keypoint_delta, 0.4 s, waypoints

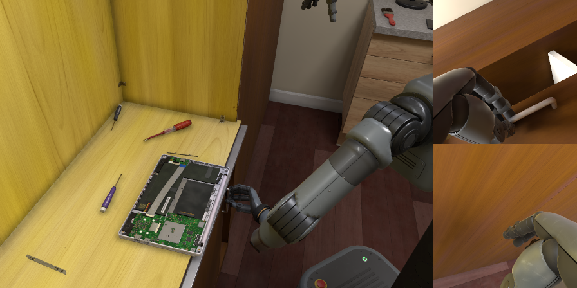R 334 423 1175, 0 100 0, -50 0 87, 96, tips 17 -13 122, 29 106 124, 6 107 125, -18 107 121. L 87 1008 921, -92 24 32, -32 1 -95, 2, tips 17 -42 123, 25 -60 126, 6 -61 126, -14 -60 122. Camera 1582, 3 63 77, 100 -4 0

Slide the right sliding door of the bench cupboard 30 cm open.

R501500499499499501499499501 L477502404500498503497498494t503481491i499518493m500510496r501507498
